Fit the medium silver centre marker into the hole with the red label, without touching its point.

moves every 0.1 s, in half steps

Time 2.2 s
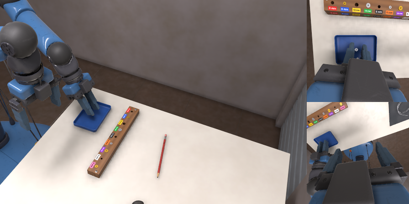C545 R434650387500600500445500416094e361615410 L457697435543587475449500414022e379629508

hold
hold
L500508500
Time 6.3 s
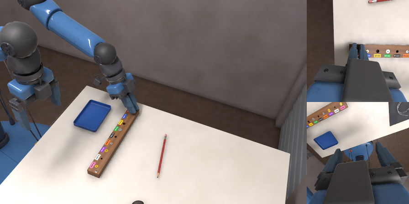C545 R434650387500600500445500416094e361615410 L493698439543587475449500414009e404621495

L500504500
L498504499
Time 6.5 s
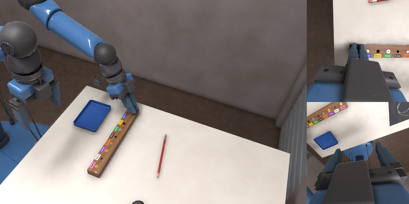C545 R434650387500600500445500416094e361615410 L493699439543587475449500414009e405621495

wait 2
L498500499500500500510
hold
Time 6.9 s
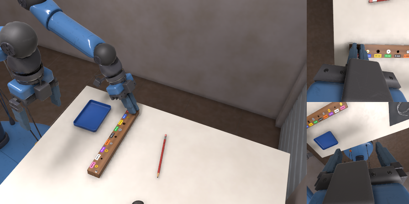C545 R434650387500600500445500416094e361615410 L493699439543587475449500414009e405621495

hold
hold
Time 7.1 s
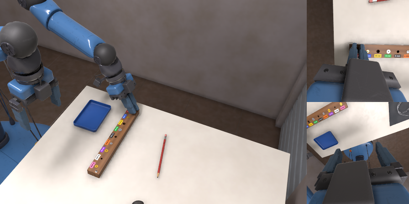C545 R434650387500600500445500416094e361615410 L493699439543587475449500414012e404621495

hold
hold
L500498500
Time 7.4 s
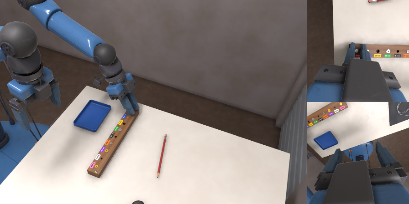C545 R434650387500600500445500416094e361615410 L493699439543587475449500414019e404621495

L500486500
L500468500500500500540
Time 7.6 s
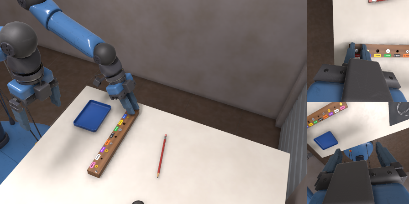C545 R434650387500600500445500416094e361615410 L493698439543587475449500414019e404622495

L497448503500500500540
L495434505500500500540
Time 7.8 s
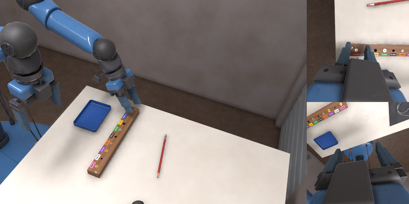C545 R434650387500600500445500416094e361615410 L493692439543587475449500414047e402623496

L490434506500500500540
L490440506500500500535
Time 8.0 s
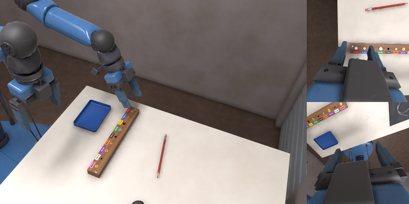C545 R434650387500600500445500416094e361615410 L492685440543587475449500414059e400624498

L490452507
L492462506
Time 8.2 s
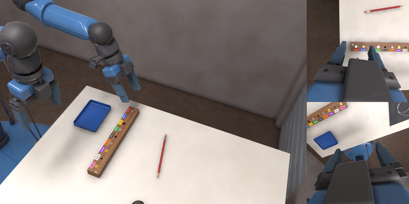C545 R434650387500600500445500416094e361615410 L491679440543587475449500414070e398624499

L495480505
hold
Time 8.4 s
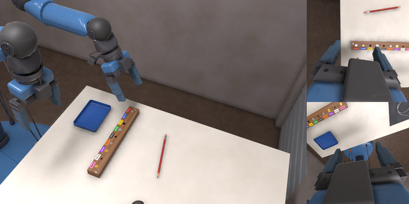C545 R434650387500600500445500416094e361615410 L490676441543587475449500414094e398625499

hold
hold
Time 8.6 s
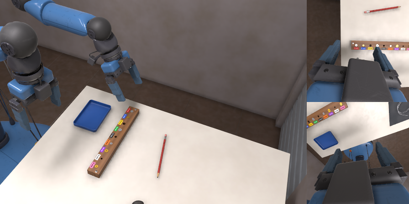C545 R434650387500600500445500416094e361615410 L490677441543587475449500414094e398625499

hold
hold
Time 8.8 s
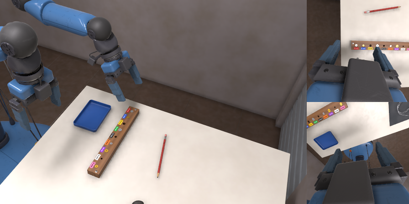C545 R434650387500600500445500416094e361615410 L490677441543587475449500414094e398625499

hold
hold
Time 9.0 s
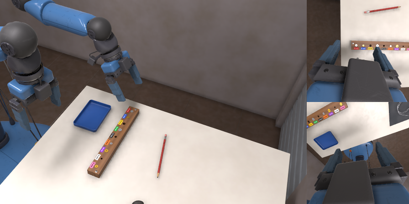C545 R434650387500600500445500416094e361615410 L490677441543587475449500414094e398625499

hold
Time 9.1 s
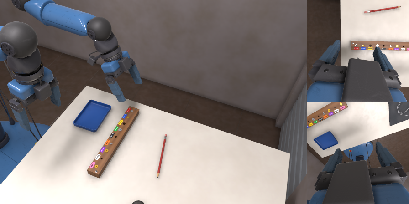C545 R434650387500600500445500416094e361615410 L490677441543587475449500414094e398625499

hold
hold
L498498499
done
